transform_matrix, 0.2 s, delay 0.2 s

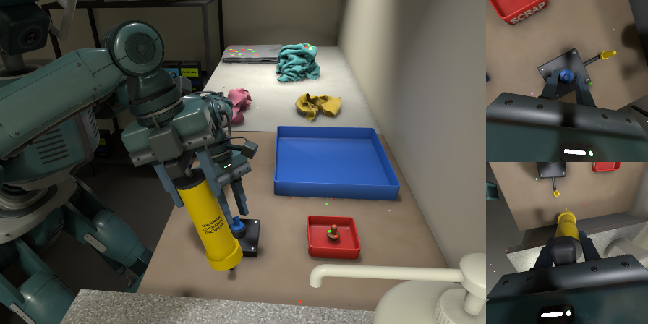R 512 -174 239, 29 3 -96, 89 35 28, 45. L 506 -9 68, 33 -18 -93, -46 -89 0, 32. Base. Camera 717 -550 539, -29 81 -51, 95 32 -3
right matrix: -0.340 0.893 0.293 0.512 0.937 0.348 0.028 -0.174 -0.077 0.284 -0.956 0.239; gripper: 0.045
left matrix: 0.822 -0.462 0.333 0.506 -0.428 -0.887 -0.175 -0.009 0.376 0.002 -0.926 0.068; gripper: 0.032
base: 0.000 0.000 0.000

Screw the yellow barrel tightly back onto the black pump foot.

right matrix: -0.340 0.893 0.294 0.512 0.937 0.348 0.027 -0.174 -0.078 0.285 -0.955 0.240; gripper: 0.036
left matrix: 0.822 -0.462 0.333 0.497 -0.428 -0.887 -0.175 -0.005 0.376 0.001 -0.927 0.092
